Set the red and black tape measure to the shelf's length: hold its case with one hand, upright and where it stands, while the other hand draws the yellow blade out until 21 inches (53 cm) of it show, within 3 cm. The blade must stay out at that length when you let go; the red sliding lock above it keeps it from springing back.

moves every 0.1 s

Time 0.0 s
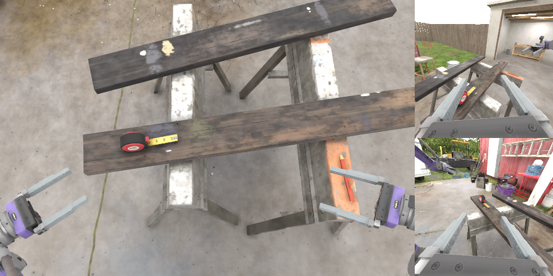C570 R567675281413532537540503592080e565608187 L425677284579515560561480424080e448616199

R500500500500500500464 L500500500500500500462
R496503502500499499500 L501502502500501501500
R489506506500498498500 L503505505499502503500
R481511512500497496500 L506509510498503506500
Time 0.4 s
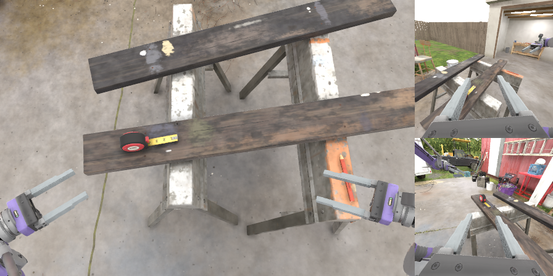C570 R564677283413534535538502593047e566608188 L426678286580518558561482423056e448617199

R473515516499496494500 L509512515498504509500
R467517520499495493500 L512514519497505510500
R463518523500495493500 L513516522497506511500
R461519524500495493500 L513516525497506512500
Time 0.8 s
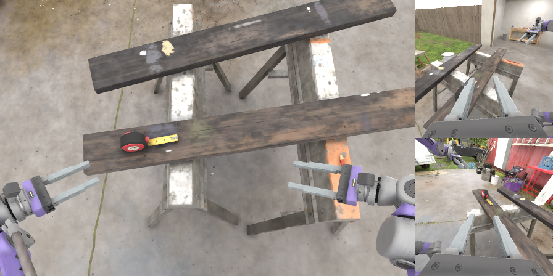C570 R549685292414543528531499595044e566609191 L431685294580533550556488418042e449618202

R460519524499495493500 L514516525497506513500
R460519525499495493500 L514516525497506513500
R460518525500495493500 L514516525496506513500
R460518525500495492500 L513516526496506512500
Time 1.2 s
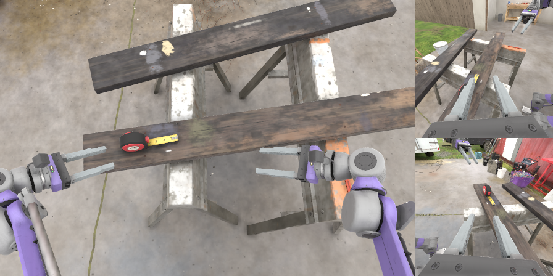C570 R531693303417552520522498597044e566612200 L437692306576551540550493413042e450620207

R461518525500495492500 L513516526497506512500
R461518525499495493500 L513516525497506512500
R461518525499495493500 L513516524497506513500
R461518524500494493500 L512516523497506513500
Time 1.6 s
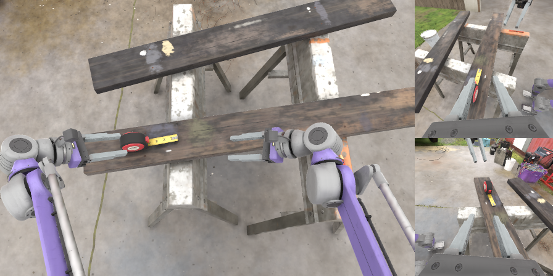C570 R514701314422562513514497599044e563617212 L443699317569566530542498409042e452623214

R461518524500494493500 L512516522497506512500
R461519524500495493500 L511517521497506512500
R461520524500495492500 L510517520497507512500
R461522524500494492500 L509517518497507513500
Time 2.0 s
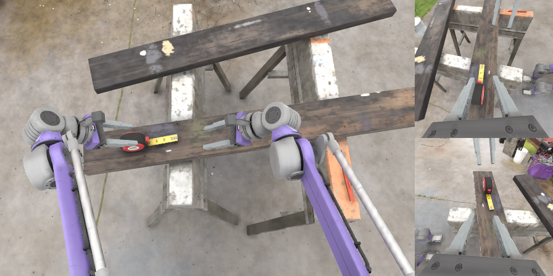C570 R496710324429570506504496600044e556626224 L448707326558579520532500405042e453629222

R462523523499493491500 L508518515497506513500
R464525521499493490500 L507518513497506512500
R465527520500493490500 L505519510497506512500
R469528517500492490500 L504518508497505512500
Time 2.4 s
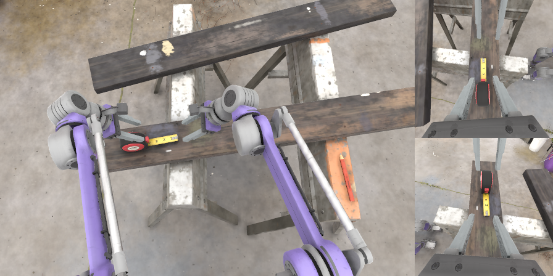C570 R480721333440580497492498600044e546642237 L450715331544589511523501403042e456634228

R476527512499493490500 L503516505497505510500
R485523506500494492500 L502513502498504508500
R492517502500495494500 L501509501499503506500
R497510500500497496500 L500505500
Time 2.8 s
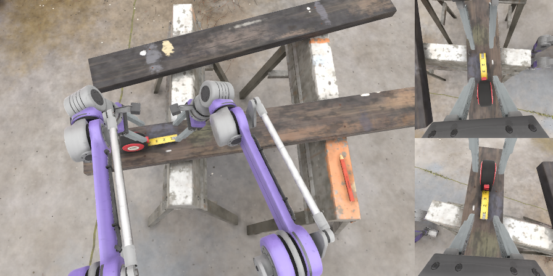C570 R474730336450586491483500599044e539657244 L451720332534594506518500402042e458636231

R499505500 L500503500500501501500
R500502500
R500501500
hold
hold
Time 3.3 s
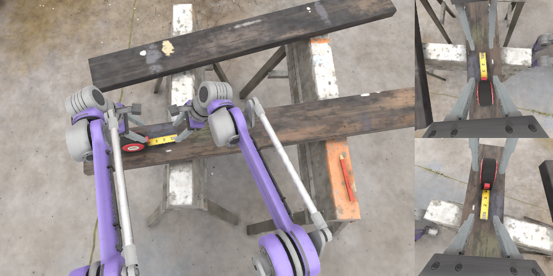C570 R474731336451587491483500598044e539658245 L451720332534594506517500401042e458636231

R497508500500500498500 L501511500
R494517500501500496500 L502523500499500500500
R492523500501501495500 L503531501
R494525500501501495500 L504532501
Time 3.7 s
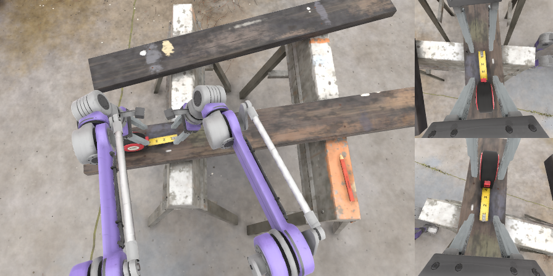C570 R472738336455589492483500599044e536661245 L452729332534594506517500401042e458639233

R496520500501500497500 L504526500
R498514500500500498500 L503518500500500501500
R499508500 L501511500
R499504500 L501505500
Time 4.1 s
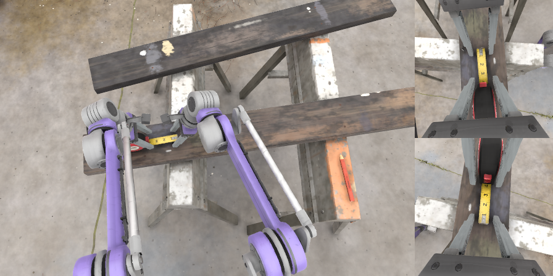C570 R471744336458591493483500599044e534665246 L453738332533594506517500401042e458642236

L500502500
hold
hold
hold
R500500500501500500460 L500500500500500500460
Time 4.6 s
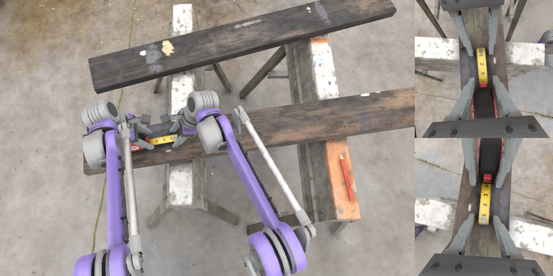C570 R471745336458591493483500599044e534665246 L453738332533594506517500401042e458642236

R500500500501500500460 L500500500500500500460
R500500500500500500460 L500499500500500500460
R500500500500500500463 L500500500500500500461
hold
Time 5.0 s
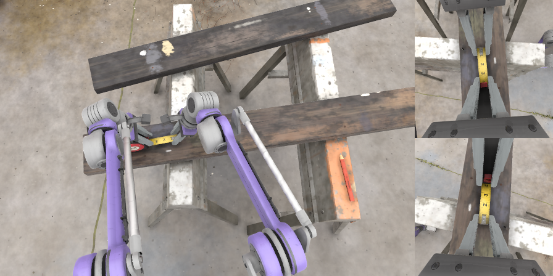C570 R471745336458591493483500599023e534664246 L453738333533594506517500401016e458642236

hold
hold
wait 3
L500496499
L500493499
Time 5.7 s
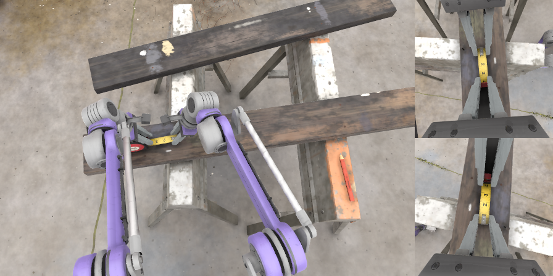C570 R471745336458591493483500598023e534664246 L453737332533594506517500401015e458642236

L500492499
L500492499
hold
hold
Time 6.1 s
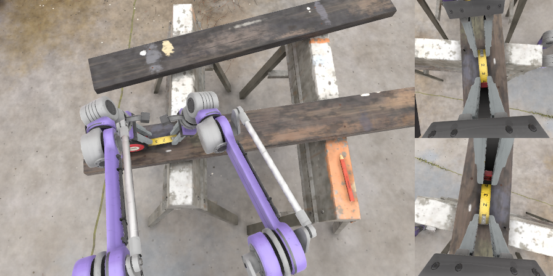C570 R471745336458591493483500598023e534664246 L453735332533594506517500401015e458641235

hold
L500499499499500500526
hold
hold
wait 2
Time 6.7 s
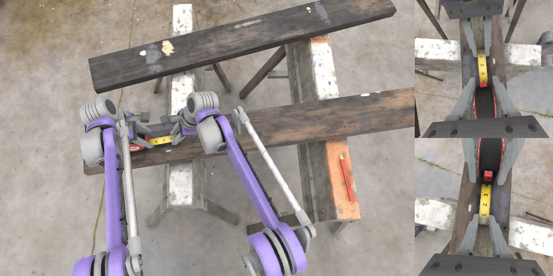C570 R471745336458591493483500599023e534664246 L453735332533594505517499401041e458641235

hold
L498500500
L495501500
L494502499
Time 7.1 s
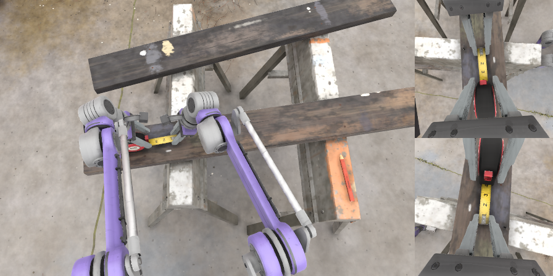C570 R471745336458591493483500599023e534664246 L452735332533594505517499401041e458641235

L494502499
L496501499
hold
hold
hold
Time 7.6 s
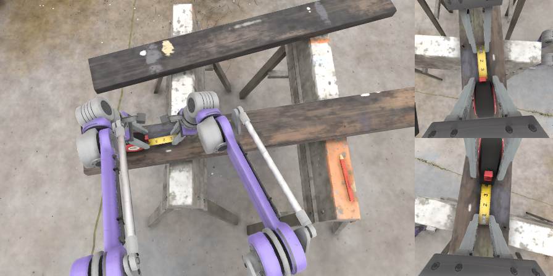C570 R471745336458591493483500599023e534664246 L450735332533594505517499401041e457641235

L500500501500501500460
hold
L500500500
hold
hold
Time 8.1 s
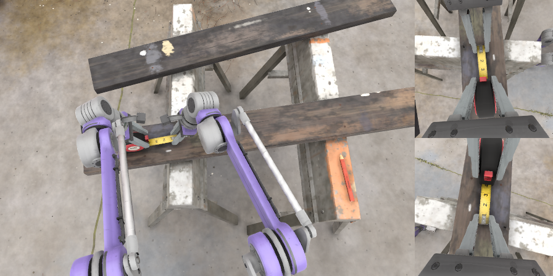C570 R471745336458591493483500599023e534664246 L450735332533594505516499401035e457642235

hold
R508499502
R516499503
R526499505500501499500
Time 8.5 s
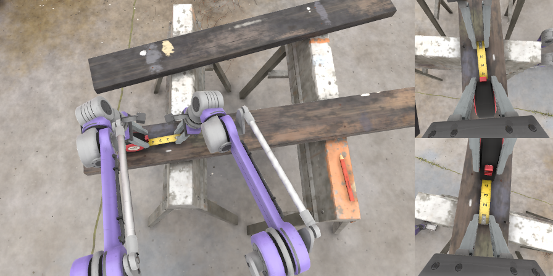C570 R475745336458591493483500599023e536663246 L450735332533594505516499401035e457642235

R534499506500501498500
R543499508500500497500
R548499508500500496500
R550500508501501495500
